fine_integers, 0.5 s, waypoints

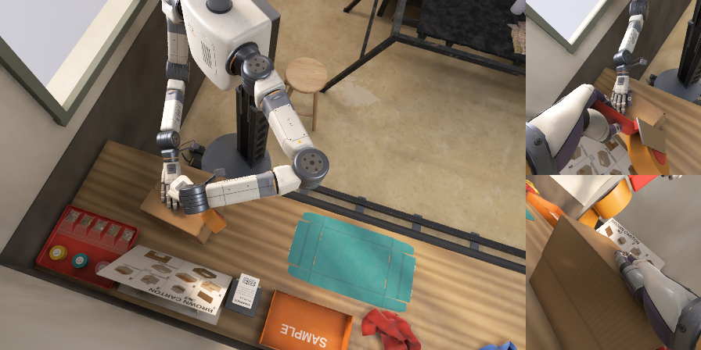R 440 224 936, 23 41 -88, 44 76 47, 28, tips 51 105 74, 27 143 97, 4 153 102, -18 145 97, -40 123 85. L 424 355 1198, -8 10 -99, -12 99 11, 17, tips 12 -28 124, 17 -59 125, 4 -61 126, -12 -50 119, -27 -56 109. Base. Camera 510 734 2241, -28 -26 -92, -79 61 6
43983,22445,93580,7607,28416,7121,2816,5078,10522,7419,2706,14349,9670,426,15326,10173,-1775,14486,9696,-4012,12300,8504,42443,35450,119817,1923,-30536,-1575,1682,1188,-2808,12411,1721,-5857,12484,441,-6123,12650,-1182,-4977,11901,-2729,-5611,10903,0,0,0

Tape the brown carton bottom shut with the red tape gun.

43919,22183,92575,7554,28501,6809,2636,4903,10534,7525,2737,14161,9868,486,15139,10379,-1701,14461,9791,-4009,12290,8517,45387,31276,120873,1888,-29708,-3860,182,1993,-7020,10409,1946,-3940,11594,438,-4807,12014,-1116,-4779,11865,-2722,-5608,10904,-3,7,3
